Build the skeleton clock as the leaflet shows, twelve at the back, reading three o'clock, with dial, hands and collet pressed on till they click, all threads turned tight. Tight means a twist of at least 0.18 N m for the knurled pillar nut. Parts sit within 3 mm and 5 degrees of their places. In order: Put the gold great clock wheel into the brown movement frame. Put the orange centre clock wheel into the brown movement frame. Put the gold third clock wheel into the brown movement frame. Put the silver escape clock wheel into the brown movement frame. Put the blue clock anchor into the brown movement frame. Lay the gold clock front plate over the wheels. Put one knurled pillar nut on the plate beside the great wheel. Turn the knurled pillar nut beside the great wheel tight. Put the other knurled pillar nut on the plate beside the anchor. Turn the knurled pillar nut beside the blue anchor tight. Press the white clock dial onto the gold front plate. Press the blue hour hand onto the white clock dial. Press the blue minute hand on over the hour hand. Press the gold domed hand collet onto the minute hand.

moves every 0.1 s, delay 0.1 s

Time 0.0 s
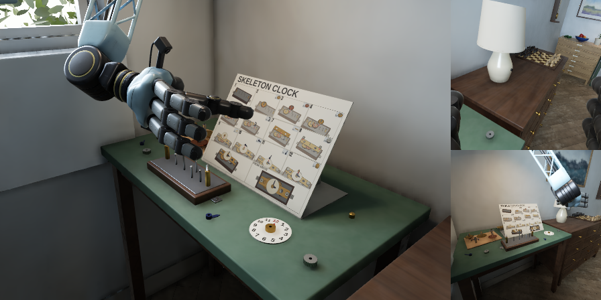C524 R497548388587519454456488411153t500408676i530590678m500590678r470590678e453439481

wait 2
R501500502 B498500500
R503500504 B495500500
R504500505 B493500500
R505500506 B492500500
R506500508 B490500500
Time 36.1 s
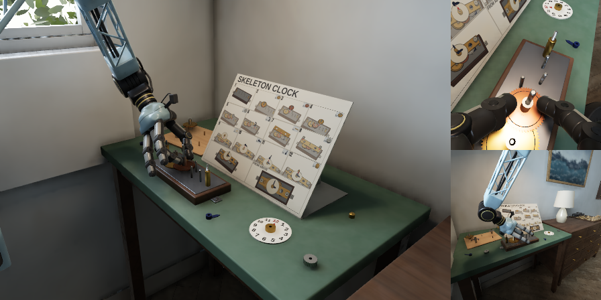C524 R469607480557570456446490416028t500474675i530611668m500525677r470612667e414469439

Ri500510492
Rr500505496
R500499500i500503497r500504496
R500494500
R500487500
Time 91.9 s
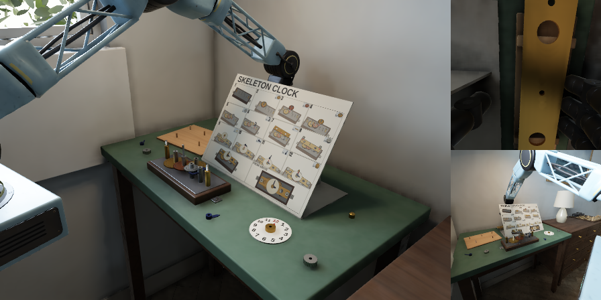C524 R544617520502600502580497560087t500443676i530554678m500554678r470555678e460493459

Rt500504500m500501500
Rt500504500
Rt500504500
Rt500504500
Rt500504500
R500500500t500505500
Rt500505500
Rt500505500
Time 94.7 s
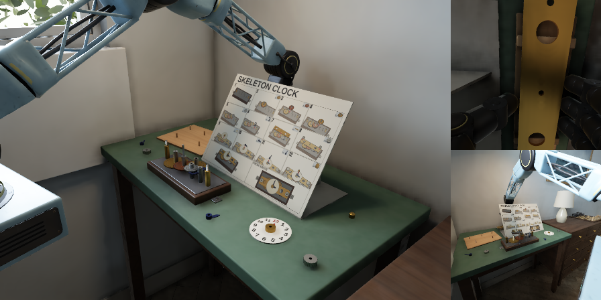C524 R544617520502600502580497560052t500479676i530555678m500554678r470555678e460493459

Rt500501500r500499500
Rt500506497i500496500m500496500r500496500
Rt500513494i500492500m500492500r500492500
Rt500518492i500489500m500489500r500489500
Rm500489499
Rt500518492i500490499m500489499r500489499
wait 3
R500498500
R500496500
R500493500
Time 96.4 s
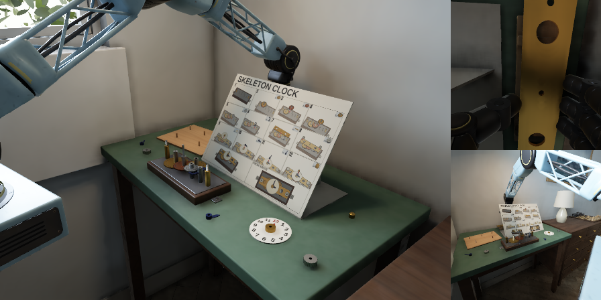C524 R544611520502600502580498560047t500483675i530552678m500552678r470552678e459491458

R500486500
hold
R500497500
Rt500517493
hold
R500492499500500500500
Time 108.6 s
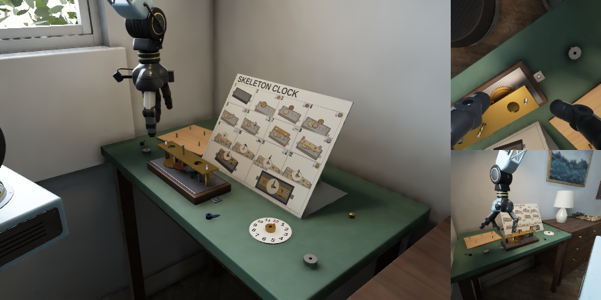C524 R446587500500600501490500599068t500445676i530625657m500536664r470625656e408440424

R489506515500482501500t500510492m500497498
R489507515500482500500t500511487m500498499
R489509514500481500500t500511484m500497499
R491511514500481500500t500510489
R492513513500482500500t500508494
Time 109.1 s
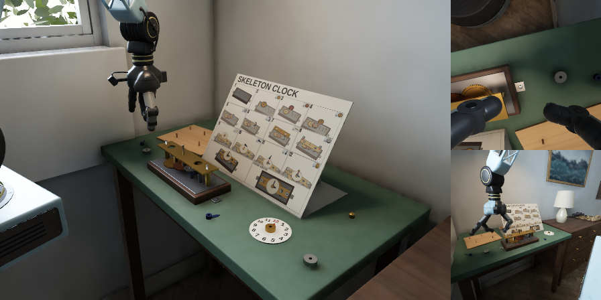C524 R440591508500600500455500590043t500463661i530625657m500529660r470625656e410443430

R493515513500482500500t500501502
R493515513501481500500t500498504i500496503m500493497r500496504
R495516512501481500500t500495501i500500499m500499500r500500501e505510515
R495517512500482500500t500501498i500501499m500501501
R494519513500482500500r500501499
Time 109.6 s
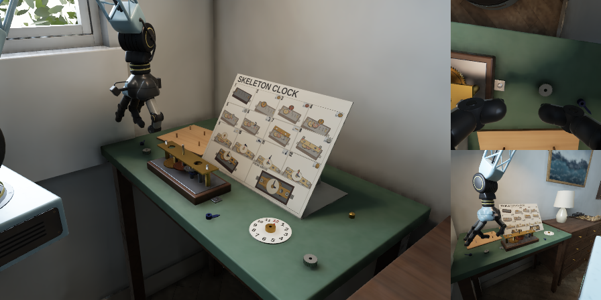C524 R437599515500600500427500568037t500464660i530623658m500525659r470624657e413448438

R495519513500482500500t500503499
R496518512500483500500m500501500
R497517512501485500500t500504500m500501500r500502498
R497516511501488500500
R498513508500491500500r500503497
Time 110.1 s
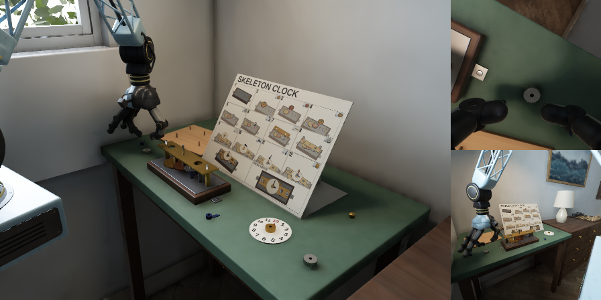C524 R434609521500600499410501543036t500468658i530625657m500527660r470622659e418455446

R498506504500495500500
hold
hold
R500500500
hold
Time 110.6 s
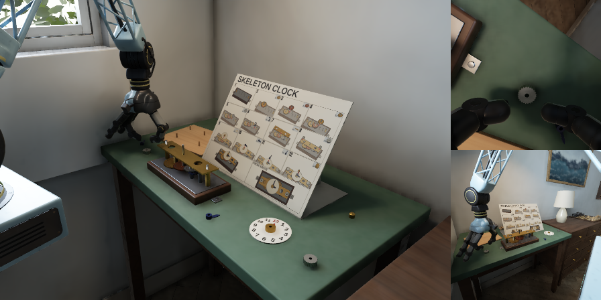C524 R434612523500600499407501537034t500470658i530625657m500527660r470622659e419456447

hold
R500506501
R499514502501500501500
R499517502
R499515500
R500512500
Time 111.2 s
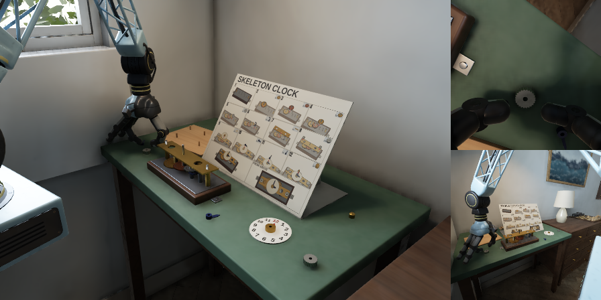C524 R433617524500600500407500537034t500470658i530625657m500527660r470622659e420459451

R500510500
R500506500
hold
hold
Rm500499500r500502498
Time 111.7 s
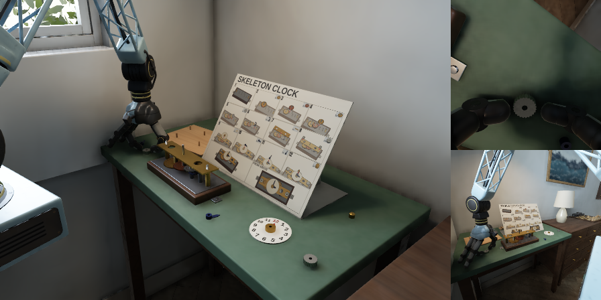C524 R433621524500600500407500537034t500470658i530625657m500527660r470622659e421461453

Rt500504500m500496500
Rt500505500m500495500
Rm500495500r500503497
Rt500504500m500495500
Rm500495500
Rt500503499m500495500
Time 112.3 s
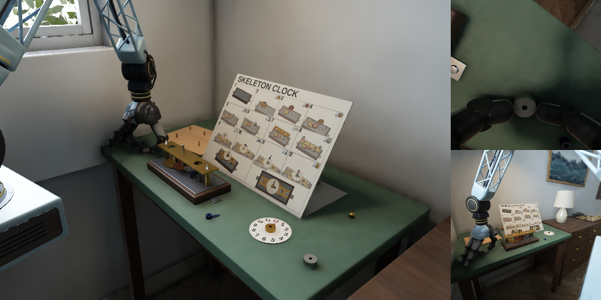C524 R433621524500600500407500537021t500475659i530625657m500520660r470621660e421461453

Rt500504499m500495500
Rt500501499m500498499
Rt500502498i500496504m500495497r500501499
Ri500493506r500499500
R500498500t500503499i500493506m500494498r500499501
R500496500
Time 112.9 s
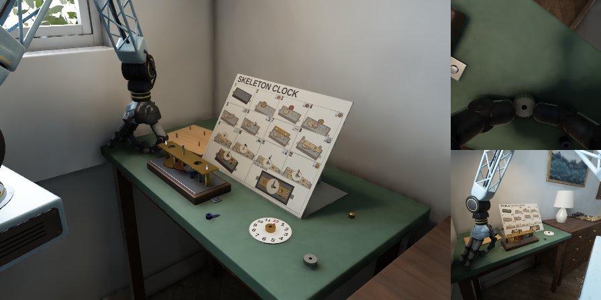C524 R433621524500600500407500537018t500476658i530619662m500518660r470617664e421461452

R500494500i500496503r500501499
R500494499t500505498i500496503m500493497r500499501
R500492499t500506498i500495504r500498502
R500490500t500506497i500494504m500492496r500496503
R501486500t500507497m500490495
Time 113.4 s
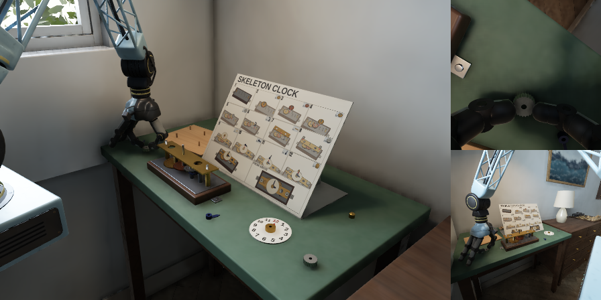C524 R433617524500600500407500537018t500477658i530612667m500518660r470615665e420459450

R501484500
R500488500i500495503m500489494r500499500
R500495500t500508496i500493504m500488494
Ri500492504m500487494r500500499
Ri500493504r500502499
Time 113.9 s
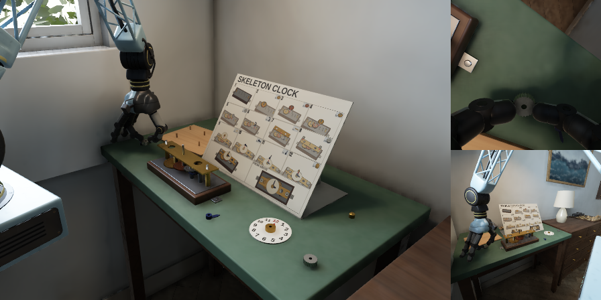C524 R433612524500600500407500537018t500477659i530603672m500518660r470606672e420456448

Ri500493503r500503498
R507494501500495500500
R516487502500487500500i500496502m500487493
R525483502500480500500
R530483503500475500500
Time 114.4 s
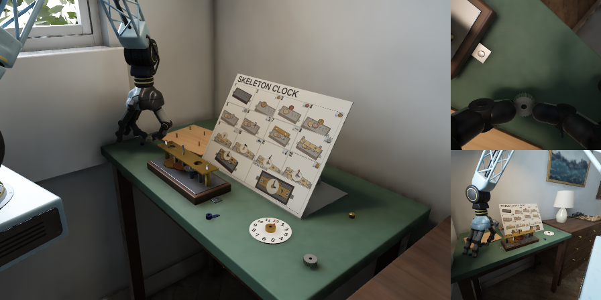C524 R439608524500600500402500520018t500477659i530596676m500517661r470605672e424456444

R533484504500472500500
R533485503500471500500
R530484499500471500500
R526482494500471500500
R518479486500471500500e509492479
